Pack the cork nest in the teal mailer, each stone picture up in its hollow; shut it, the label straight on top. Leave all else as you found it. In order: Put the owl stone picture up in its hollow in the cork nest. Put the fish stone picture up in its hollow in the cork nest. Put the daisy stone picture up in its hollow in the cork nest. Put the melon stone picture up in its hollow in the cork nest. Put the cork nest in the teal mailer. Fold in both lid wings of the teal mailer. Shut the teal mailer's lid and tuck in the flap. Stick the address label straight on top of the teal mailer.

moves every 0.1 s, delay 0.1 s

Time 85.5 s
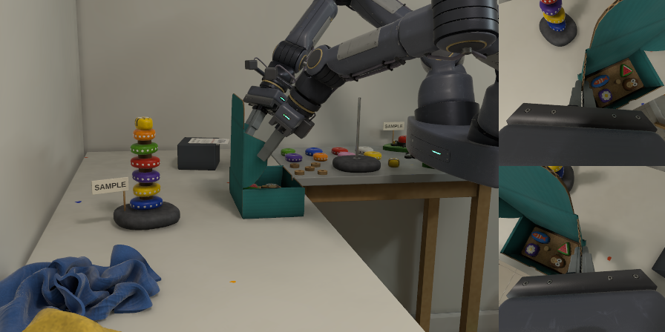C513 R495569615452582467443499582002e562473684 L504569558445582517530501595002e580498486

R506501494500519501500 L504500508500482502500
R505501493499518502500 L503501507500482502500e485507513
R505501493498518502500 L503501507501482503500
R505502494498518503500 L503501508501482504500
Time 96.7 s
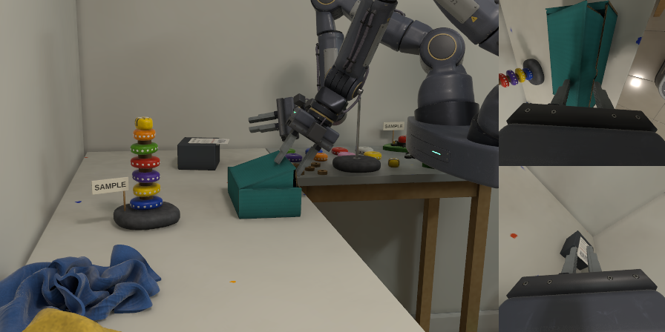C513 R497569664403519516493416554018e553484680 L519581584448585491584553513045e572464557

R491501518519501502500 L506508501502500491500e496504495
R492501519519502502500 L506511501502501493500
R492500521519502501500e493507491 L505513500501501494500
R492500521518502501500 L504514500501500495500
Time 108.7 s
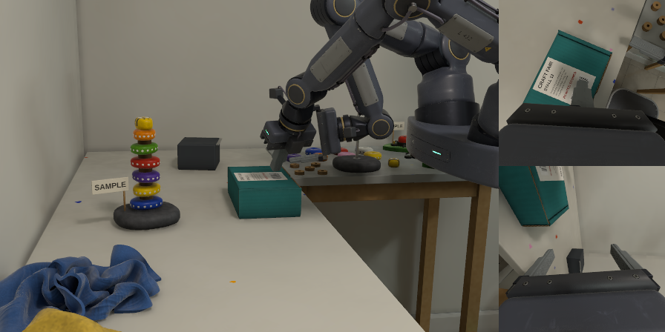C513 R521572628402517506482402498110e548490617 L512584591475584548589500545000e565485515

L501505500
hold
hold
hold
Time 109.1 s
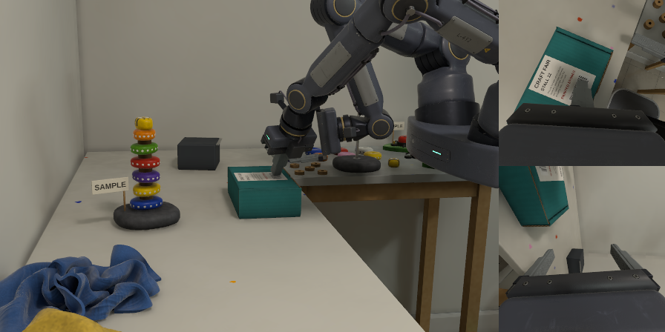C513 R521572628402517506482402498110e548490617 L513585591475584549589500545000e564486515

hold
hold
R500500499
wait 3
L502491499
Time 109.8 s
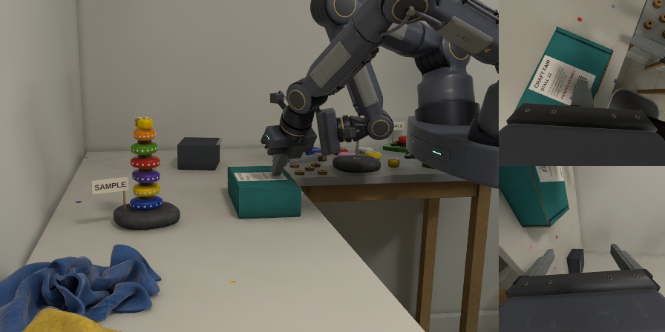C513 R521572628402517506482402498110e548490617 L513585591475584549589500545000e564486515

L504478497500500500540
L509468490500500500540
L516467482500500500540
L520467476500500500540
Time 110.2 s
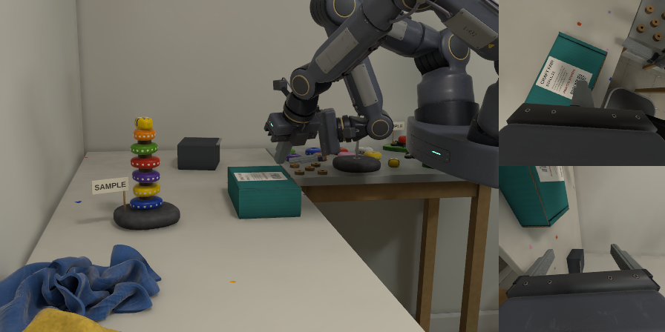C513 R521572628402517506482402498110e548490617 L515576588475584549589500545000e568481512

L522467473500500500540
L523469473500501500540e534480476
L521471475500501500540
R501499501 L517476479500500500540
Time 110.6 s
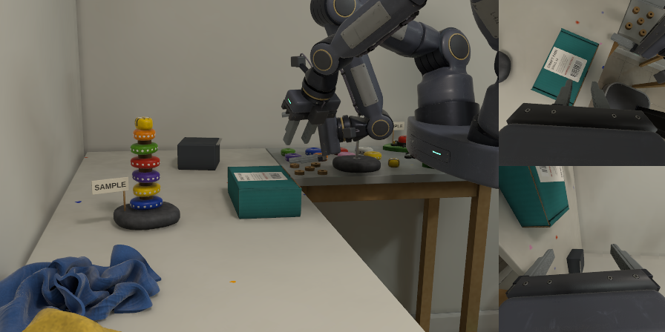C513 R521572628402517506482402498110e548490617 L524563577475584549589501545043e581472501

L513482485500500500540
L508490492500500500540
L504496497500500499531
hold
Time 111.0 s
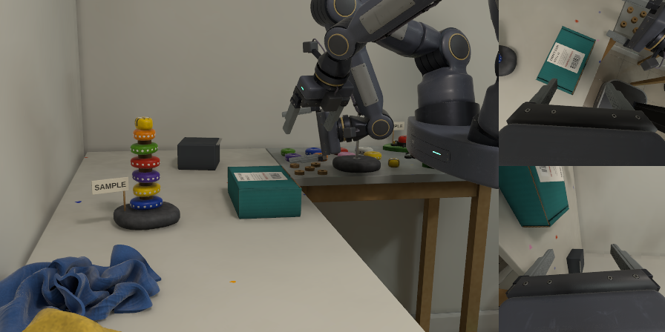C513 R521572628402517506482402498110e548490617 L529556571475584549589501545101e591467496

hold
hold
hold
hold
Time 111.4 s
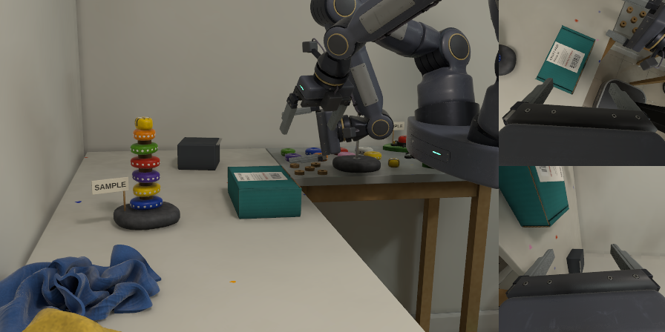C513 R521572628402517506482402498110e548490617 L529556571475584549589500545110e591467496

hold
hold
hold
hold
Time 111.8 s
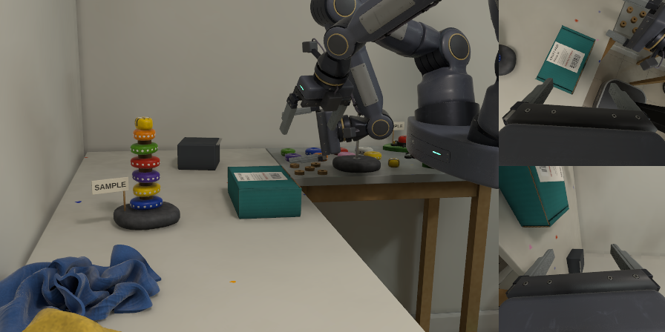C513 R521572628402517506482402498110e548490617 L528556571475584549589500545110e591467496

done
